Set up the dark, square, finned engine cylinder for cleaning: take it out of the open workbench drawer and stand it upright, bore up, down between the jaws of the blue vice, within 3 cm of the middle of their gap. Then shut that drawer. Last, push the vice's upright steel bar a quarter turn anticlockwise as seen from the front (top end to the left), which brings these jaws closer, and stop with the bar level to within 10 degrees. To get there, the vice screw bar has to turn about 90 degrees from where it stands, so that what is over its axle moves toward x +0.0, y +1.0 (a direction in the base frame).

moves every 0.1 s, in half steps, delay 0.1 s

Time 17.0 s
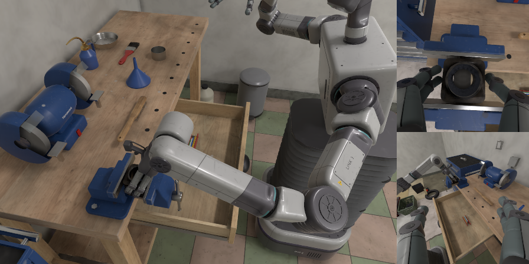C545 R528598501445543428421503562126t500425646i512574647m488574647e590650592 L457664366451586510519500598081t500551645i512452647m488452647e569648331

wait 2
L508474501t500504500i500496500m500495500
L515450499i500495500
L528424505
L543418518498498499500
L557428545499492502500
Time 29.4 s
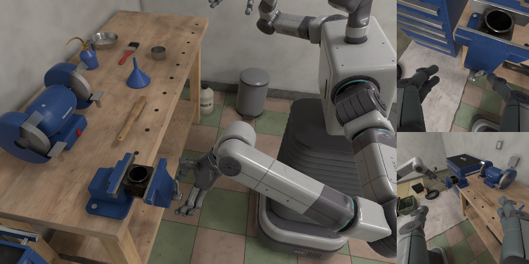C545 R528598501445543428421503562126t500425646i512574647m488574647e590650592 L488665353443582494490500599090t500554645i512447647m488447647e604640316

L500496487
L497496476
L496496472
L496494472
L495496469
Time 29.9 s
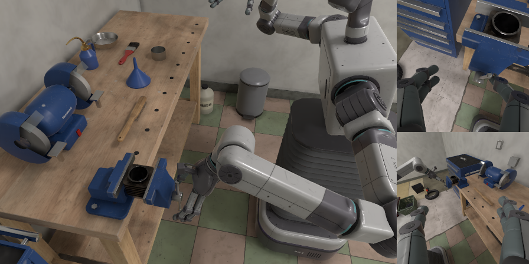C545 R528598501445543428421503562126t500425646i512574647m488574647e590650592 L487665349443582494490500599093t500558645i512447647m488447647e604640316

L494500467t500495501
L494504467
L496506467t500493501
L495510469t500493501
L496514472t500492501
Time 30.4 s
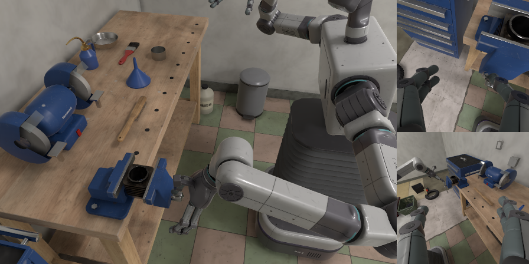C545 R528598501445543428421503562126t500425646i512574647m488574647e590650592 L485666341443582495490500599093t500557645i512447647m488447647e606641316

L498518474
L498520474t500492501
L499524477t500493500e502508501
L500526481t500493500e497508501
L499526485498500499500
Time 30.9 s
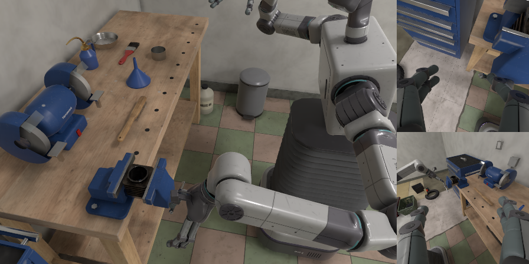C545 R528598501445543428421503562126t500425646i512574647m488574647e590650592 L484672335443582495490499599089t500554646i512447647m488447647e607642316

L500526487
L502516492
hold
Lt500497500
Lt500498500
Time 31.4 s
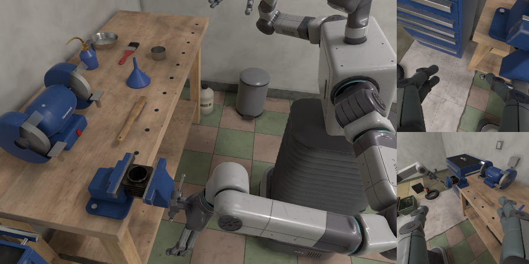C545 R528598501445543428421503562126t500425646i512574647m488574647e590650592 L483676332443582494489500599087t500551646i512447647m488447647e608643316

L504494501t500502501i500497500m500497500
L508476501t500510501i500492500m500492500
L517452499t500518500i500487500m500486500
L525420500t500519499i500485500m500483499
L530402499501500498500t500514500i500486500m500486500e489494501
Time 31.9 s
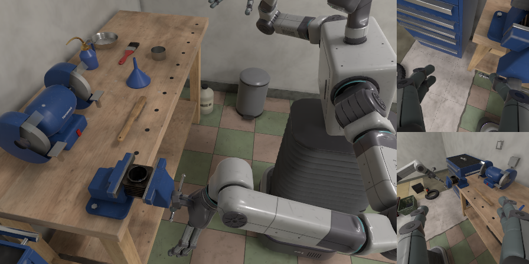C545 R528598501445543428421503562126t500425646i512574647m488574647e590650592 L486670332443582494490500599108t500563646i512438647m488437647e609643316

L528392503499500496500e481488500
L526396504500500494500t500505500m500497500e470476501
L520416504500500494500t500502499e472474502
L514440502e474480502
L508462502501500498500
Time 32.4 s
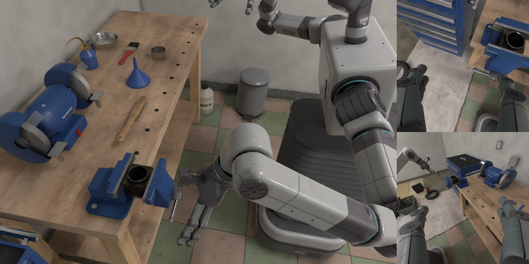C545 R528598501445543428421503562126t500425646i512574647m488574647e590650592 L492646332446584494490500599126t500575646i512426647m488426647e605640316

hold
hold
L504498501
hold
hold
hold
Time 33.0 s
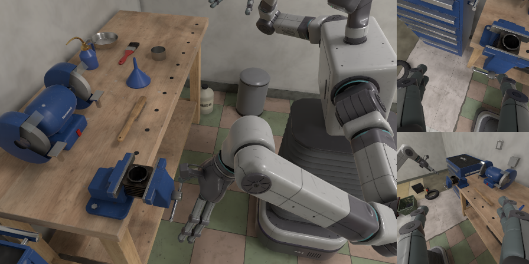C545 R528598501445543428421503562126t500425646i512574647m488574647e590650592 L492644332447585495490500599126t500575645i512426647m488426647e604639316

hold
hold
hold
hold
hold
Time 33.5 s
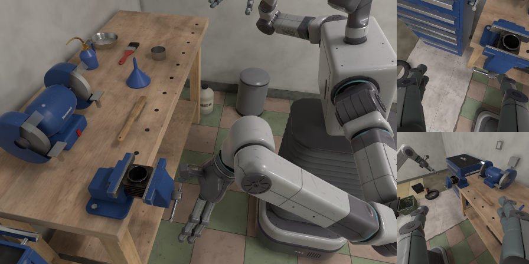C545 R528598501445543428421503562126t500425646i512574647m488574647e590650592 L492644332447585495490500599126t500575645i512426647m488426647e604639316

hold
hold
hold
hold
hold
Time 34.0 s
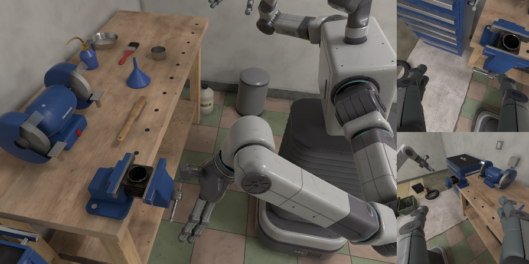C545 R528598501445543428421503562126t500425646i512574647m488574647e590650592 L492644332447585495490500599126t500575645i512426647m488426647e604639316

done
